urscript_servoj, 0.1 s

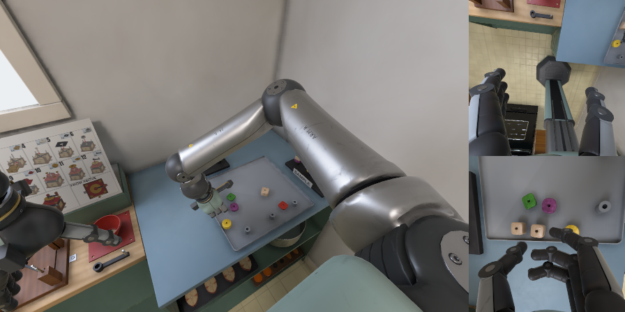R joints 96 22 -123 102 -76 -15 -11, 523 -211 90, 18 -32 -93, -98 -4 -17, 10, tips 0 -43 145, 23 13 146, 0 -15 123, -23 -20 110. L joints 138 34 -112 130 -69 34 -85, 390 134 365, 0 0 -100, 0 -100 0, 126, tips 0 76 145, 23 -74 147, 0 -74 147, -23 -74 147. Torso joints 844. Base. Head -32 42. Camera 127 -44 728, 63 -39 -67, -53 -85 0
servoj([1.6784, 0.3890, -2.1430, 1.7763, -1.3210, -0.2546, -0.1884]) # right
rq_move(235) # right
set_thumb([0.000, -0.043, 0.145]) # right
set_index([0.023, 0.013, 0.146]) # right
set_middle([0.000, -0.015, 0.123]) # right
set_ring([-0.023, -0.020, 0.110]) # right
servoj([2.4113, 0.5922, -1.9505, 2.2723, -1.2094, 0.5950, -1.4841]) # left
rq_move(0) # left
set_thumb([0.000, 0.076, 0.145]) # left
set_index([0.023, -0.074, 0.147]) # left
set_middle([0.000, -0.074, 0.147]) # left
set_ring([-0.023, -0.074, 0.147]) # left
set_torso([0.844])
set_base([0.000, 0.000, 0.0000])
set_head([-0.5543, 0.7283])

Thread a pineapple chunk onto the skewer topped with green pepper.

servoj([1.6951, 0.3183, -2.2036, 1.8301, -1.3121, -0.2027, 0.0334]) # right
rq_move(236) # right
set_thumb([0.000, -0.043, 0.146]) # right
set_base([0.000, 0.000, -0.0001])
